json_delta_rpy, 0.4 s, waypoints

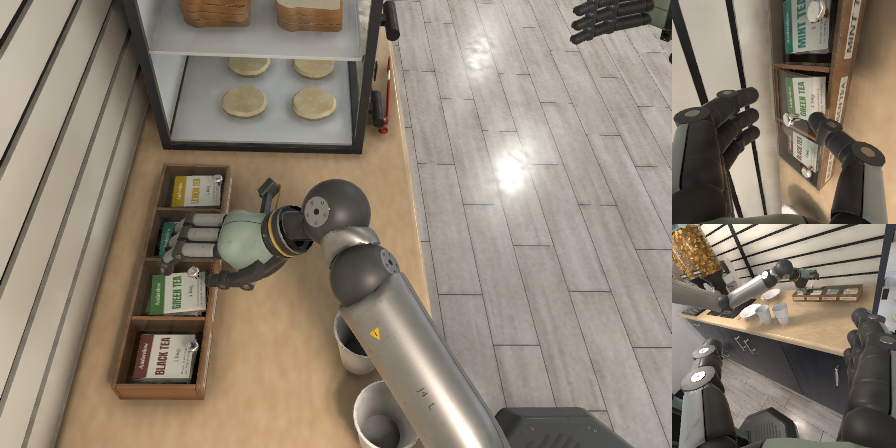R 465 -161 1206, 15 97 -17, 96 -19 -23, 126, tips 0 -75 145, 23 74 147, 0 74 147, -23 74 147. L 698 438 1009, 61 46 -65, -53 -37 -76, 51, tips 0 35 145, 23 -34 146, 0 -34 147, -23 -33 147. Camera 322 617 1630, 38 -47 -80, -72 -69 6

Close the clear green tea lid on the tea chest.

{"right": {"position": {"x": -0.1, "y": 0.1, "z": 0.0}}, "left": {"position": {"x": -8.1, "y": -8.8, "z": -27.9}, "rotation": {"roll": -0.1, "pitch": -0.4, "yaw": -1.1}, "grip": 0.42, "thumb": {"thumb_x": 0.0, "thumb_y": 0.4, "thumb_z": 0.0}, "middle": {"middle_x": 0.0, "middle_y": 0.1, "middle_z": -0.3}, "ring": {"ring_x": 0.0, "ring_y": -0.5, "ring_z": 0.0}}}
